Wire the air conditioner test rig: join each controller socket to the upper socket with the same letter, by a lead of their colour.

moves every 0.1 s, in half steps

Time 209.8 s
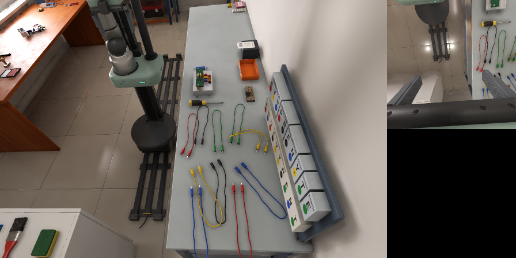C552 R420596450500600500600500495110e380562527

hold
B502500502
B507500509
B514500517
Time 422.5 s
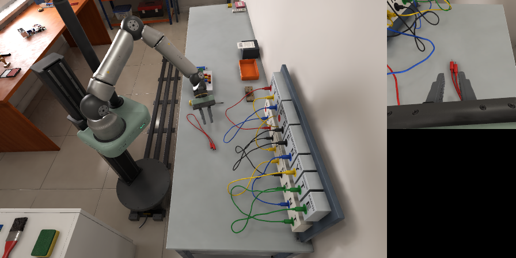C552 R500704416517558421402500480025e425607480

R488530497e509536521
hold
hold
hold
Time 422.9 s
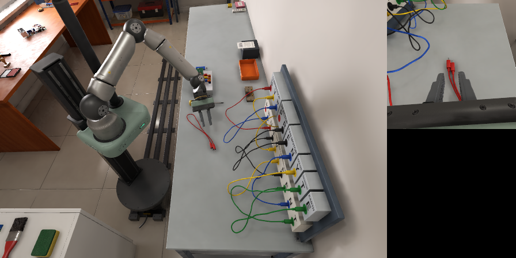C552 R499706416515557419402500482025e426611483

R501514474500502502487
R503532448500506502500
R505552444
R504562456
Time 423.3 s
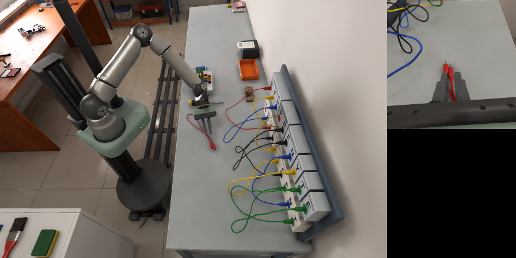C552 R499715406512557419401499485012e433616481

R501556474
R501544488
R500530498
R500520500500502500528
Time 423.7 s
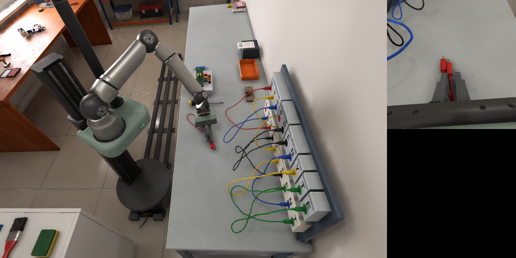C552 R500724404512557419401499485016e437624481

R500510500
hold
hold
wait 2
R500496500
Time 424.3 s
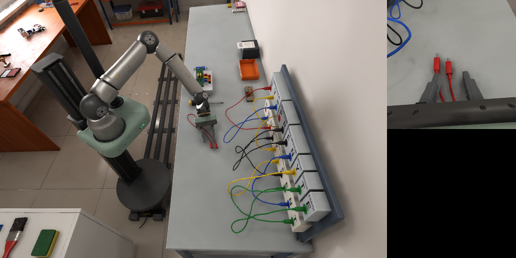C552 R500724404512557419401499485039e438625481

R500490500
R502490498
R502494496502500500479
R505498488
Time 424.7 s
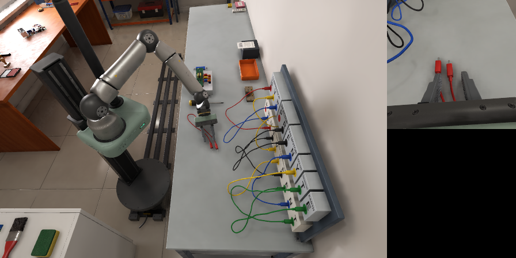C552 R500722403512558419401499485035e438623480

R507502482
R507506478
R505508478
R503508482
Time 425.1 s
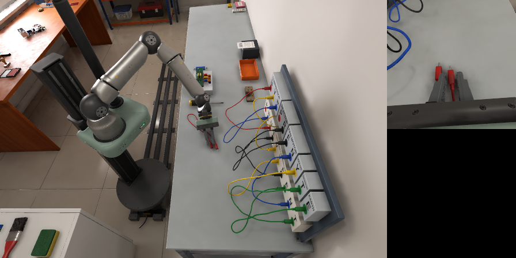C552 R502724399512558419401499485018e440624478

R503508490
R500508494500500500481
hold
hold
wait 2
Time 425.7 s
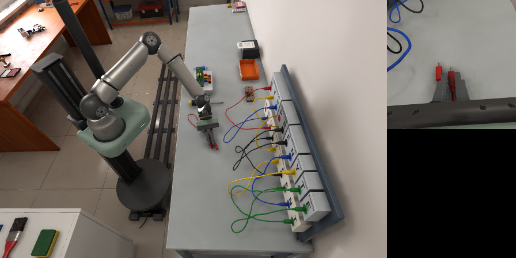C552 R502724398512558419401500485011e441625478

hold
R498482498e492490502
R500454500502498500500
R505424510508490500500
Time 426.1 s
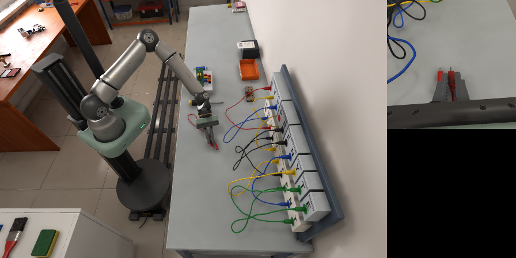C552 R502717398513559420401500483011e439622478

R511412521514478503500
R515418527520468507500
R518428531524462507500
R522438533524460509500
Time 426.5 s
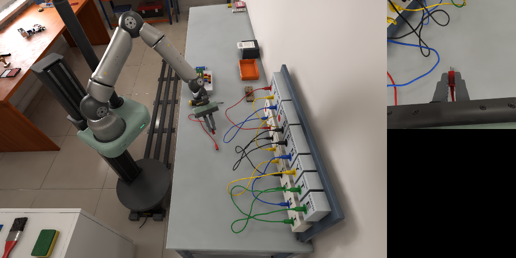C552 R505700405528571436409500459011e429598468

R524446537521456511500
R528454540516454509500
R532458542512452507500
R540462544506450504500
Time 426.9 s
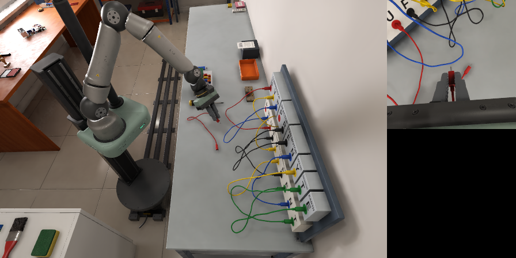C552 R512689414543579457429500430011e423581451

R544468541502450500500
R550476543496452494500
R554484541493452488500
R562492542493454484500
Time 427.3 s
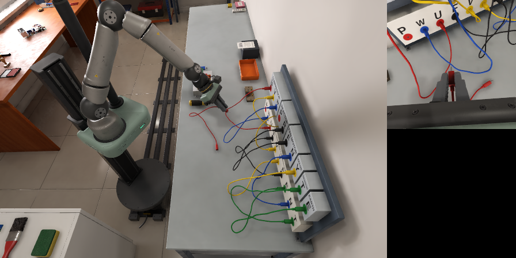C552 R522685422558576471456500410011e421579448

R568500538493456480500
R576512538493458476500e528586612
R582518539495462474500e540604604
R590530531497470478500
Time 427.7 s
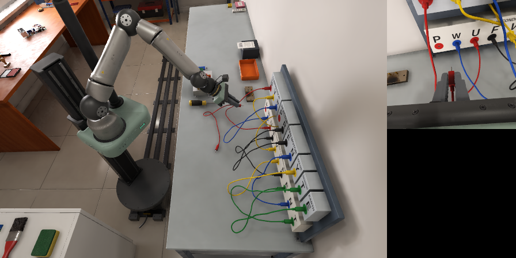C552 R540688431577563491489500401011e428595467

R597544525497478482500
R597556520
R591562513500498496500
R570552504
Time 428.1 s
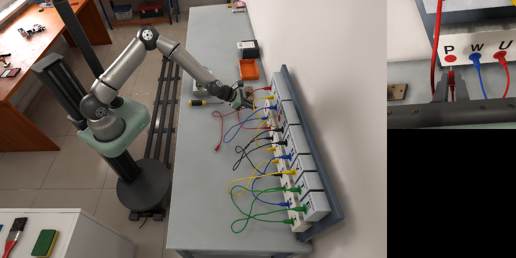C552 R560700435581558497496500400011e442615470

R546536501
R522516501
R506506498
hold
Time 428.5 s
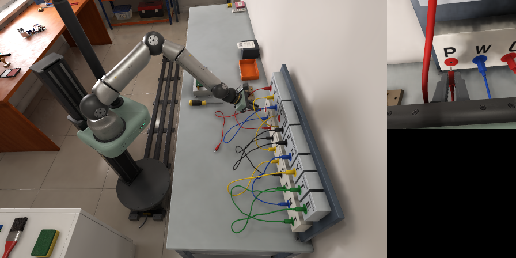C552 R564703436581558497496500400011e447620468

hold
hold
hold
hold
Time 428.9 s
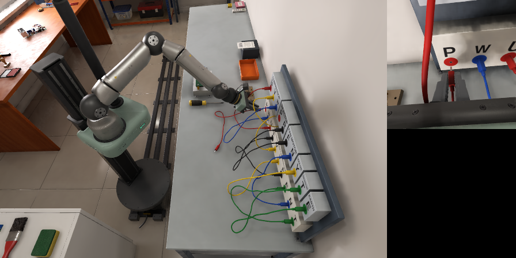C552 R564703435581558496496500400011e447620468

R502498500
R506498500
R510498499
R512498499
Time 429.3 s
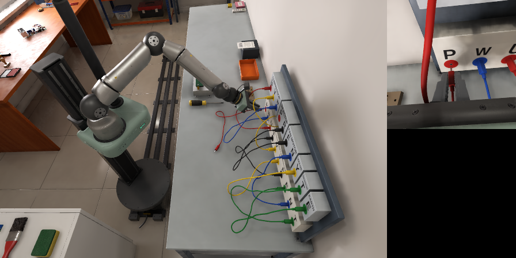C552 R566703435581558496496500400011e447620468

R512498499
R510500499
R510500501
R512498501
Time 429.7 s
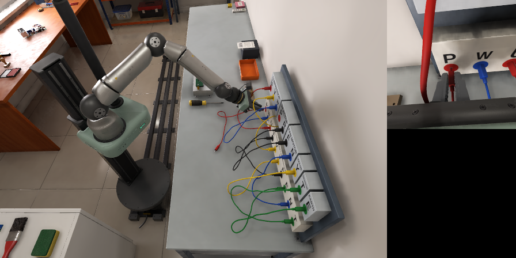C552 R568703435581558496495500400011e449620466

R514498499
R516498499
R516498499
R518498499
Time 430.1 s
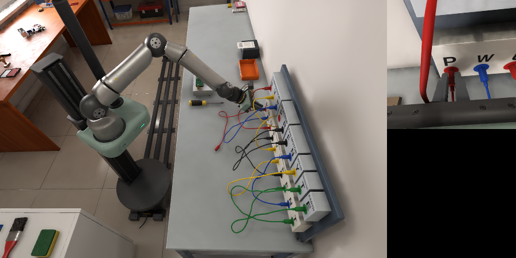C552 R569703435581559496496500400011e450620463

R522500499
hold
hold
R514498501
hold
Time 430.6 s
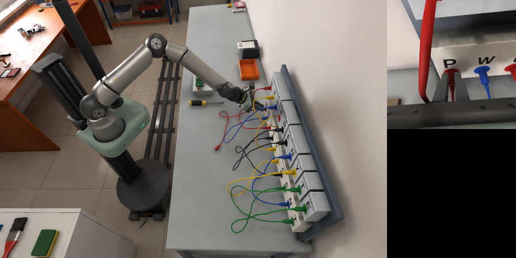C552 R571703435581559496496500400011e451620462

R508498500
R502500500500500496514
hold
R500500500
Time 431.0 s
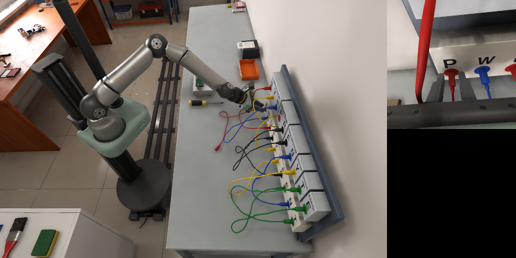C552 R571703435581558496496500400025e451621464

hold
hold
hold
R490494501
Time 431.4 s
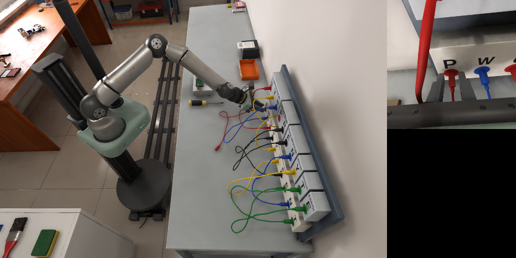C552 R570702435582558496496500400025e451621464

R476486501
R462474502
R450468501500500502508
R428472504
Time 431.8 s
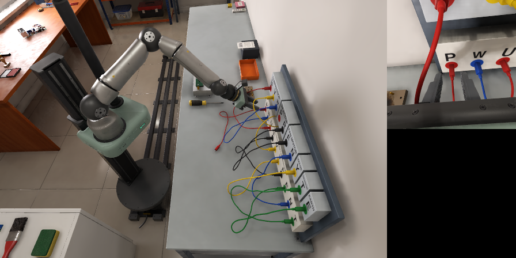C552 R561697435581558497496500400033e445615467

R408482501
R396488500502510506500
R394490494501520514500
R397492486503528520500
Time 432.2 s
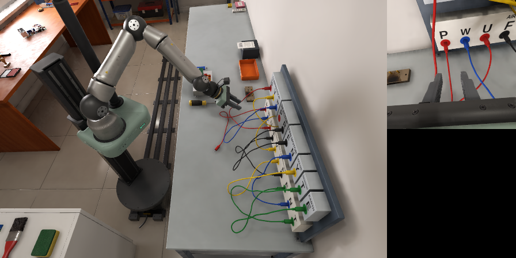C552 R541694435578562491489500401033e430604474

R403498482505534524500
R417502479507538524500
R429502476507542522500
R441504473507546520500
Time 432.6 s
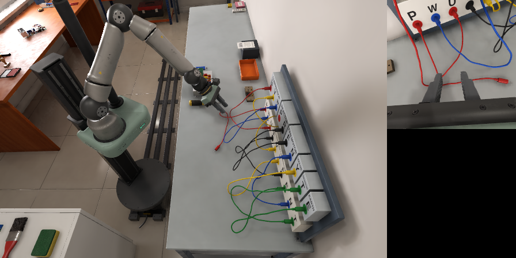C552 R522694430562574475462501408033e423588462

R452506471507548516500
R462508468506550508500
R468512464500550502500
R478514465494548498500
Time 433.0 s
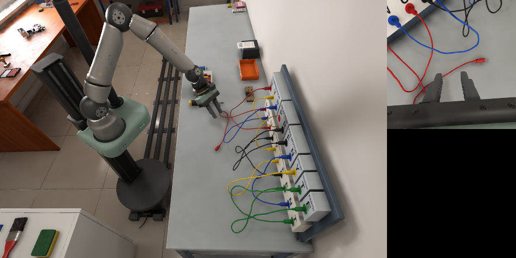C552 R512696422542579455428500431033e424585458

R484516463490548493500
R486518461485546489500e514562567
R488522461479544489500e516576573
R488526463475542489500e524584563
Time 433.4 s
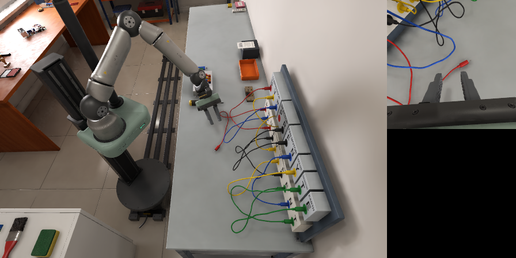C552 R510701414529569434408500460033e427598470

R488528461474540491500e527586554
R486530469478530493500e524574539
R485528475486518495500e519554523
R491516485494508500500
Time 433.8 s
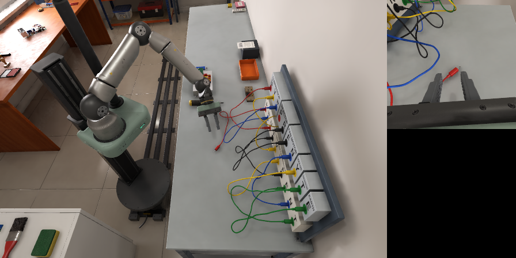C552 R507706408518558421402500478033e432613479

R498506496498502500500
hold
hold
R501506486500518500500
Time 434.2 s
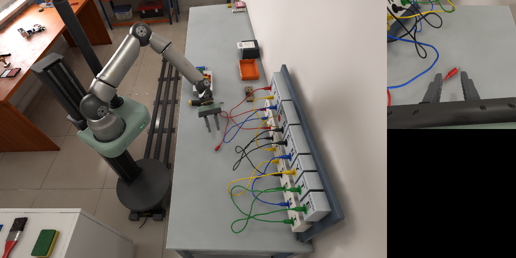C552 R506707407516558420402500481033e433614480

R502512470500536500500
R504522460500546502500
R502528460500546500500
R506546458500538500500
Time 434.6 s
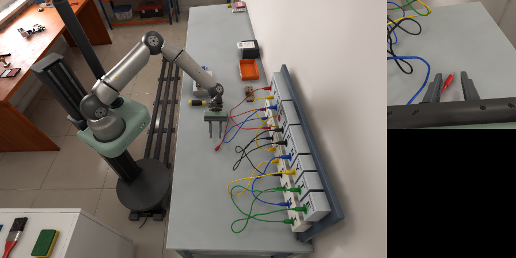C552 R507713399489557419401500514033e445621471

R508558458500528500500
R506556470500514500500
R503542486
R502526498
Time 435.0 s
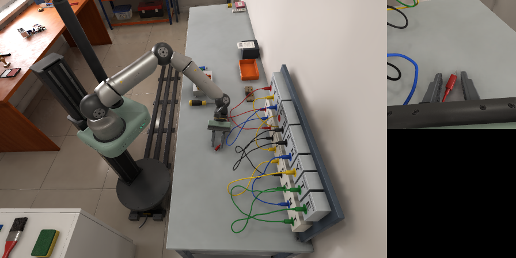C552 R508723393481557420403500523033e454632465

R502514500500500500467
hold
hold
R500500500
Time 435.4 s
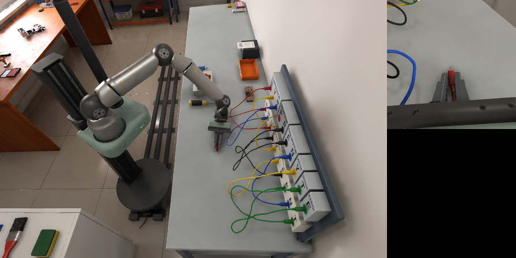C552 R509724393481557420403500523011e455633465

hold
hold
R502474500e492486506
R504448498502496500500
R508430498510484499500
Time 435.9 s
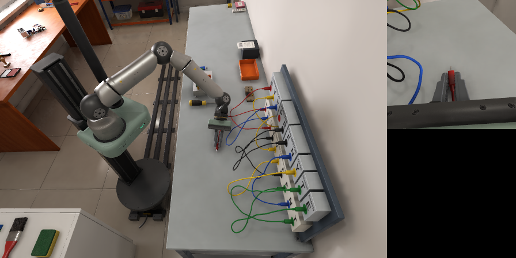C552 R509719393482558420402500522011e453629465

R516424497518470497500
R520428497522458497500
R522440497522454499500
R524446499522452501500
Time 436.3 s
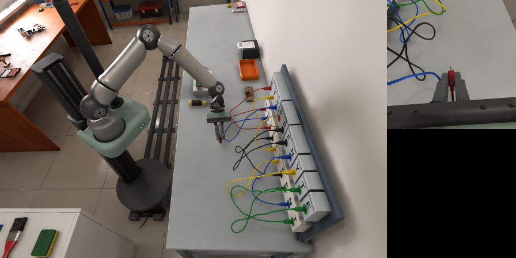C552 R513704393505570428400500493011e444607460

R526448499520450503500
R528450498516450505500
R530452498512450505500e469436440
R530454498510448503500e469444442
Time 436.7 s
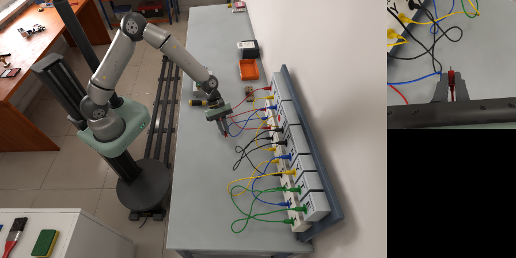C552 R519693392527578444410499456011e437590448

R532456498506446500500e471450438
R536456496500446498500
R538458496494448496500
R542460496492448492500
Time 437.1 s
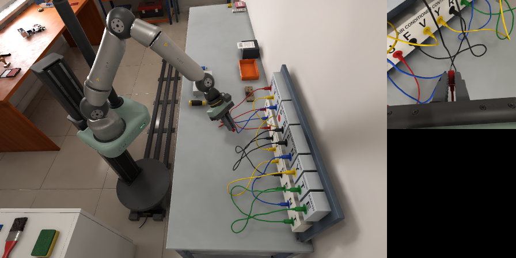C552 R527683392547578459435500424011e431581435

R544462496493448488500
R548462497493450484500
R552464499491452479500
R560468499493452478500
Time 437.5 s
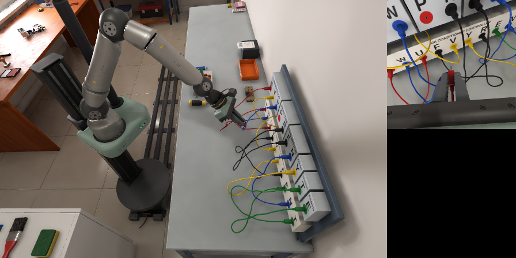C552 R538675391569569477468500405011e430578426

R566470500495456476500
R580474495497466480500
R594480497499476486500
R581490493500488494500
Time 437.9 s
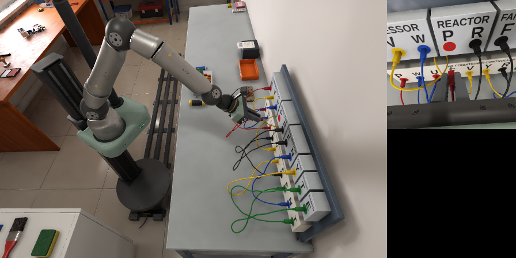C552 R555669391581558495495500400011e437582415

R556496495
R528498500
R510500499
hold
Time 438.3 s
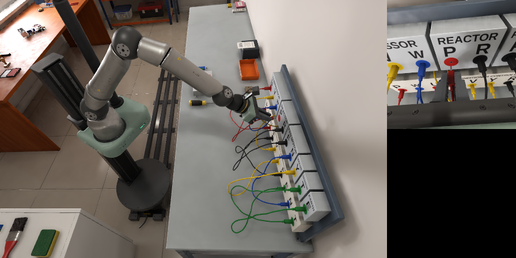C552 R563668390582557497496500400011e441585410

hold
hold
hold
hold
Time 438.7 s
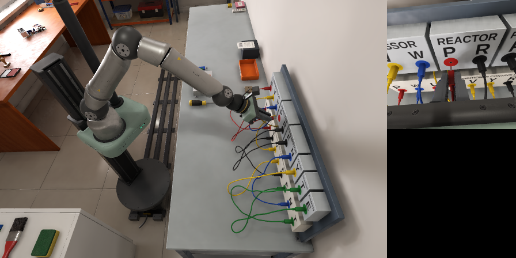C552 R563668390582557497496500400011e441585410

hold
R504500500
R510500501
R512502499
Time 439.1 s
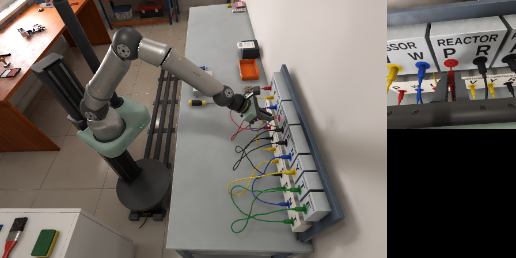C552 R564668390582557497496500400011e441586409

R510502499e505506484
R510500499
R512498501
R514500501
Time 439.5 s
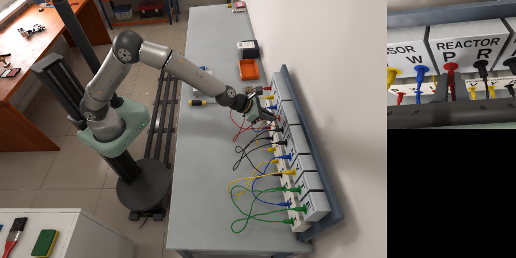C552 R566668390582557497496500400011e442587406

R514502501
R514502501
R516502501
R518502501
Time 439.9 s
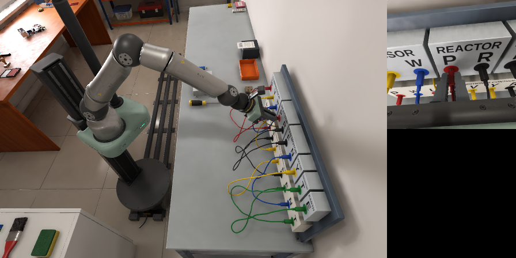C552 R568668390581558496496500400011e443588403

R522502499
hold
hold
hold
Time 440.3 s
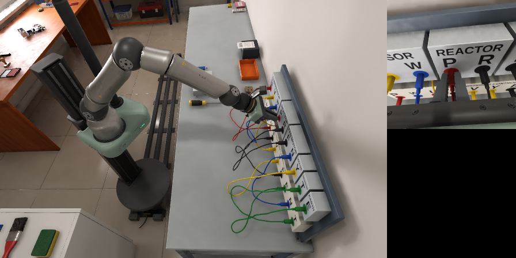C552 R569668390582558497496500400011e443589400

hold
hold
R512502501
R506504500e507502524
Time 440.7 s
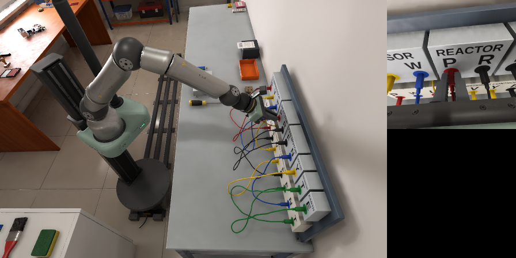C552 R569668390581558497496500400011e443589400

R502502500500500498514e506498540
R500502500e504500530
Re501500512
hold
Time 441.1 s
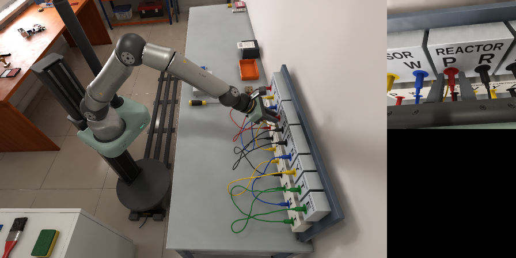C552 R569669390582557497496500400025e444589405

hold
hold
R490492501
R478484501
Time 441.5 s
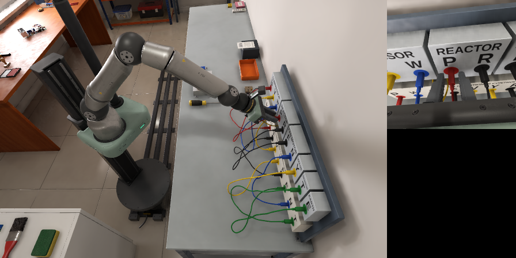C552 R567667390582557497496500400025e443588406

R462472502
R448468501
R430472502
R416476497500500496500
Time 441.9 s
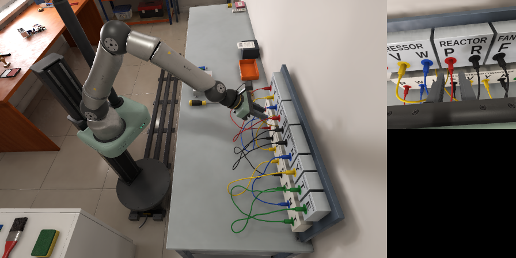C552 R554661390582557497496500400025e434580410

R406474489498502492500
R405466481499502490500
R407462473499502488500
R408462467499504484500
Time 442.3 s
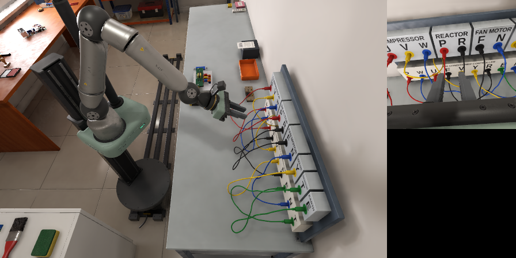C552 R534653385587549495494500400025e419570416

R410466463499504482500
R416472459499504482500
R436492464499502486500
R459510474499502490500
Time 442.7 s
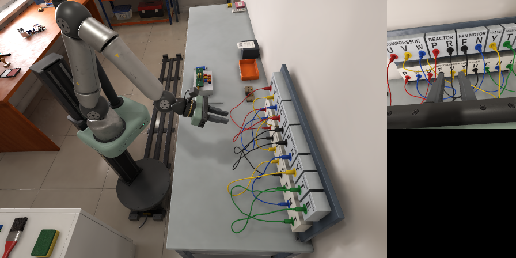C552 R518649378592538493492500400025e406565414

R483512487498502494500
R494504496
hold
hold
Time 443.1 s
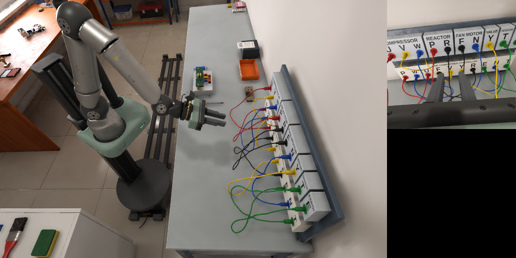C552 R516651376593536491491500400025e406565414

hold
hold
hold
hold
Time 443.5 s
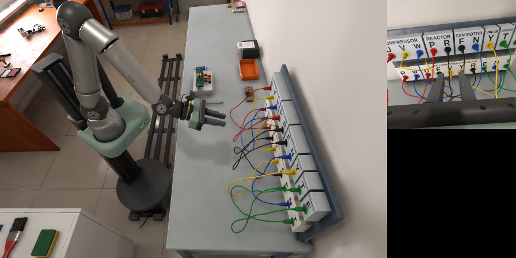C552 R516651376593536491491500400025e406565414

hold
